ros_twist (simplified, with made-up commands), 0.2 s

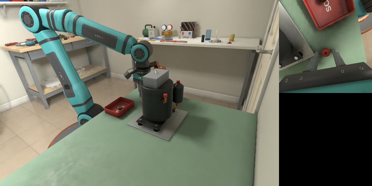R 412 -25 26, 0 0 -100, -83 56 0, 44. Camera 572 -703 407, -24 86 -46, 97 23 -7

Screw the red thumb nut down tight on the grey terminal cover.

twist: {linear: {x: -0.002, y: -0.002, z: -0.032}, angular: {x: 0.00, y: 0.00, z: 0.00}}
gripper: {position: 0.044}
